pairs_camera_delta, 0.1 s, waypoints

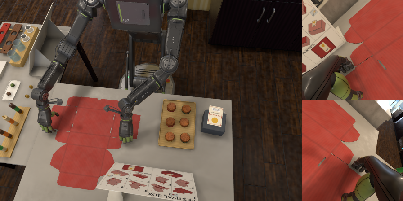R -565 130 1304, 6 30 95, -14 95 -29, 80, tips 15 1 124, 22 94 125, 5 97 125, -12 94 122, -28 95 107. L -146 181 1263, 4 29 96, 13 -95 28, 68, tips 15 -6 125, 21 -89 125, 4 -89 125, -12 -89 122, -28 -91 109. Base. Camera 2011, -4 -43 -90

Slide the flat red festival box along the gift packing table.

R: position x=-4 y=-25 z=+14 rotation rx=+1.4 ry=+0.7 rz=+0.2 grip=-1 thumb thumb_x=+0 thumb_y=+1 thumb_z=+0 index index_x=-1 index_y=-1 index_z=+0 middle middle_x=-1 middle_y=-2 middle_z=+1 ring ring_x=+0 ring_y=+1 ring_z=+0 little little_x=+0 little_y=+0 little_z=+1 | L: position x=-3 y=-23 z=+13 rotation rx=+1.0 ry=+0.7 rz=+0.3 grip=-1 thumb thumb_x=+0 thumb_y=+0 thumb_z=-1 index index_x=+0 index_y=+0 index_z=+0 middle middle_x=+0 middle_y=+0 middle_z=+1 ring ring_x=+0 ring_y=-1 ring_z=+0 little little_x=+0 little_y=-1 little_z=+0
